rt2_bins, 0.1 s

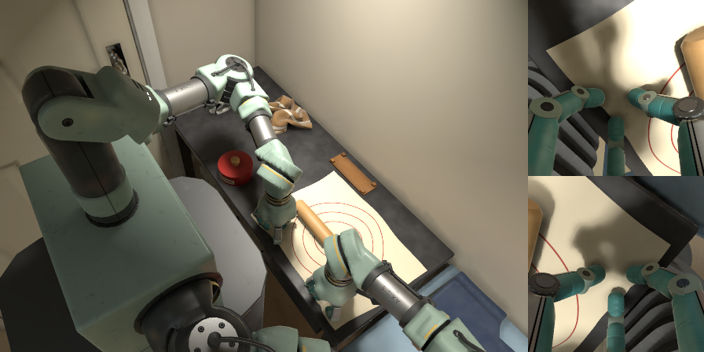R 337 -169 854, 0 0 -100, -100 -1 0, 25, tips 0 -21 146, 18 10 145, -18 10 145. L 339 47 854, 0 0 -100, 100 1 0, 28, tips 0 22 146, 19 -11 146, -19 -11 146. Base. Camera 32 -342 1732, 34 50 -80, 84 -55 2

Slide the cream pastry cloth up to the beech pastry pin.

0 128 128 128 128 128 128 191 128 128 128 128 128 128 128 128 128 128 128 128 128 128 128 210 128 124 127 124 131 126 133 131 127 128 128 128
